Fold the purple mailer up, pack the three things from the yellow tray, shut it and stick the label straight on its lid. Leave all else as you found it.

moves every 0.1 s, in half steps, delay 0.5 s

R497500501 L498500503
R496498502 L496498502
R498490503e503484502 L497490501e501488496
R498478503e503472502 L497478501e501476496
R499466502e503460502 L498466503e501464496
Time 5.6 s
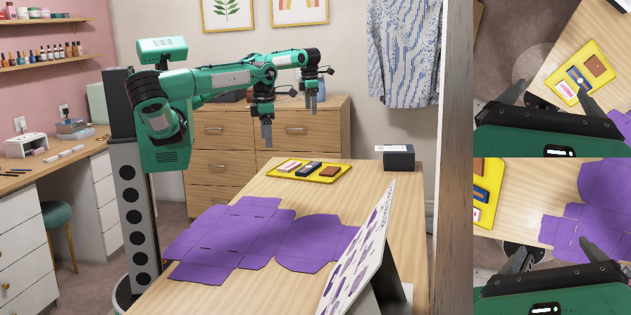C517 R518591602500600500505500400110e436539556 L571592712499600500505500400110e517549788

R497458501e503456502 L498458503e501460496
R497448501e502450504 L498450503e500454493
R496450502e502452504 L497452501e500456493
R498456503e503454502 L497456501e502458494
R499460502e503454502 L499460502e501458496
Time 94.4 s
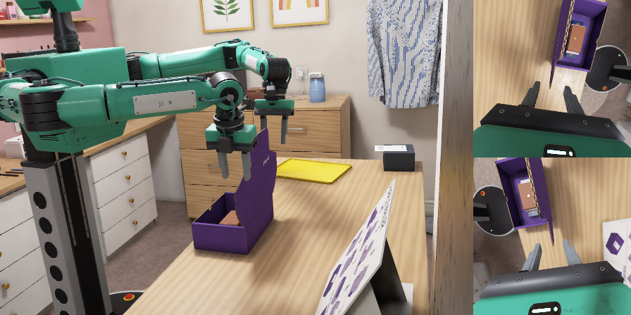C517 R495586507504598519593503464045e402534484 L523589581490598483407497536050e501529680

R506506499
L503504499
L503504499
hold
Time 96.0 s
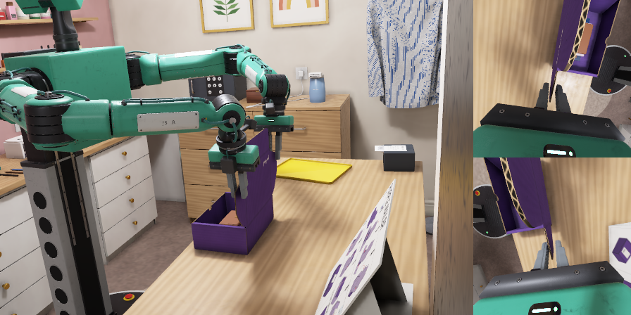C517 R495598509506598518593501464003e402540484 L521600579492598483407499536003e502533678

R486502513499556502500 L482502502500444500500e499476502
R488502514500554500500 L483504500498446499500
R489502516498556499500e477482484 L481504499498444499500
R489504519498556499500 L482504497498444499500
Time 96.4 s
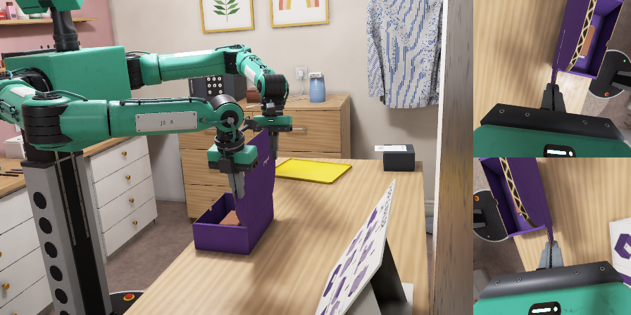C517 R493598510509598517587501450002e400540482 L519600580495598482402499521002e501533680

R491502520500556500500 L481504496498444499500
R491504520499556497500 L480504494497446498500
R491506520499556494500 L481506492495446497500e500482476
R492506522500554493500 L481508492495446494500
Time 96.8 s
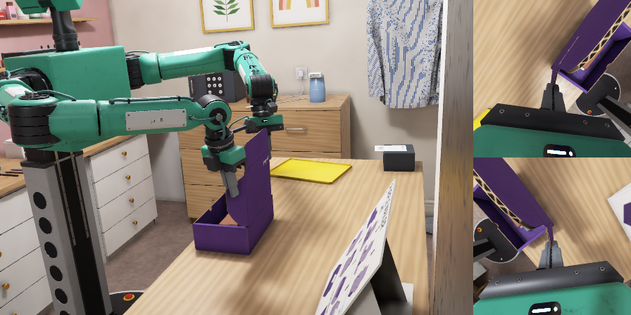C517 R490598513516598511560500420002e395538479 L515600580504598482402500481002e501529681

R494506523500554493500 L481508492493444493500
R495508525501556491500 L480510491492444494500
R495508525502556489500 L482510490490444493500
R493512524501552484500e487500494 L480512491487448486500e499494463
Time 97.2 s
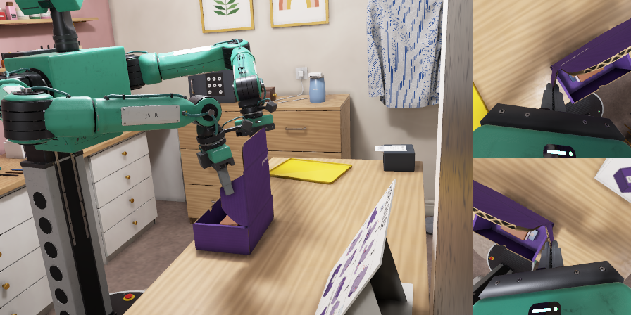C517 R487599517522597503523498403002e393536478 L510601578513598483417502444002e501527679

R487516523500546476500 L477518494485454480500e499496463
R478522521495534465500 L473526501480466469500e500506471
R472532520489522456500 L469536510477478460500e501518474
R470538516484508453500 L468542514479490454500e499528463
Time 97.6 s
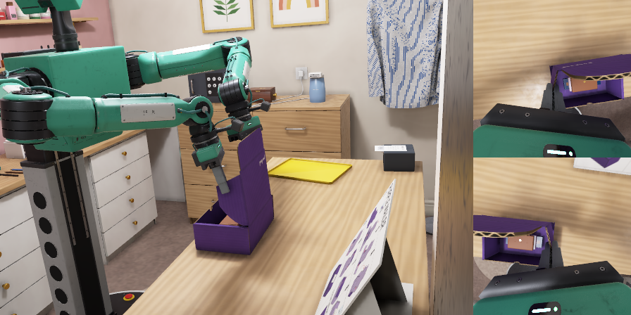C517 R486599522529596493483498401002e394536478 L506601576525596486446502416002e501527675

R469544513481502450500 L471548517481498450500e497542454
R473548508479498449500e465542488 L475552515483502447500e494554445
R477550506476496450500e453578494 L481556514483504447500e494562435
R482552505474494450500e451600500 L486560513484504445500e484572428
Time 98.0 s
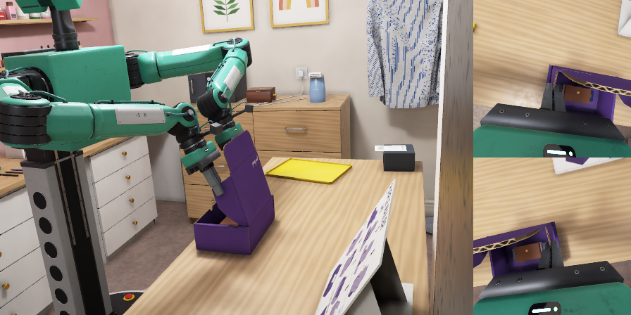C517 R481604526549585480459502409002e390540477 L499605576549585482469498405002e501528670

R482556505475494451500e457598507 L489560512486504447500e477590438
R492536502482494470500 L496540509495504465500e484572467
R497516501488492492500 L502520511504506483500e493534493
hold
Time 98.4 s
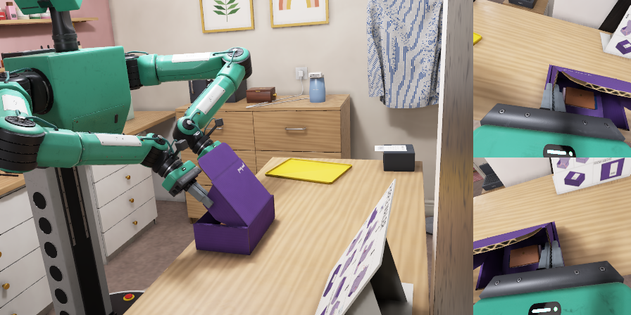C517 R474614528579553468462502408002e383553475 L493615578579554470466497406002e501538661

R503502499499498502500
hold
hold
R502502501500500500500 L502504501500500500500
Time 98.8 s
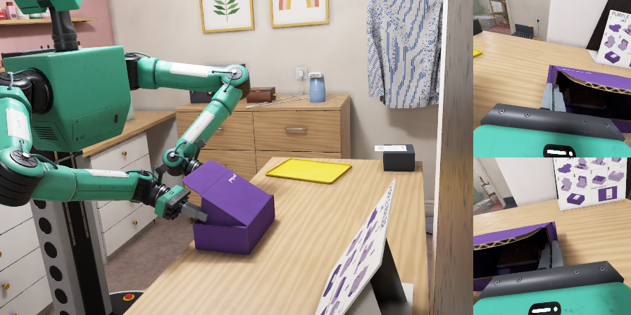C517 R472620528588534466465497406002e379566477 L491621579587534465462502407002e498551655

hold
hold
R504504501 L504504501
R504504501500500500518 L504504501500500500518
hold
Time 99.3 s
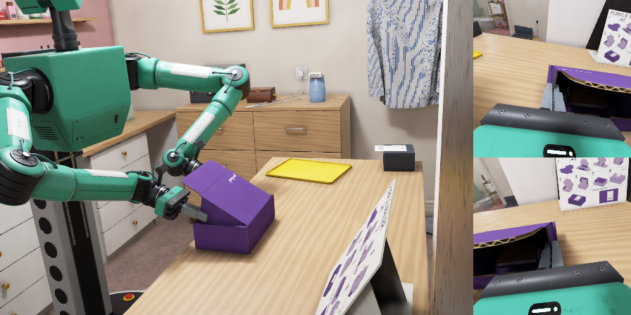C517 R472620529588534466465497406002e379566477 L491621580587534465462502407002e498552656

hold
hold
R500502500 L502502501
R474494509499498502500 L480496511504502498500
R443482519e462488481 L452486523506502499504e495502479
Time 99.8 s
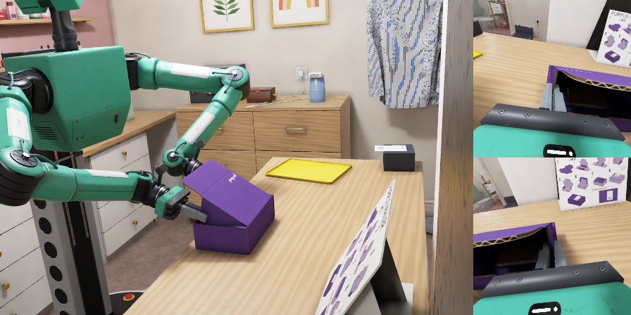C517 R472620529588534466465497406020e379566477 L491621580587534466463502407020e498552656

R444470503504500508500 L429476529504500505500e494504477
R469460474507502517513 L422468524503498514509e496500478
R489460439513502534500 L425464517506498523500e497498483
R493458415520504545500 L428458509509496533500e496498485
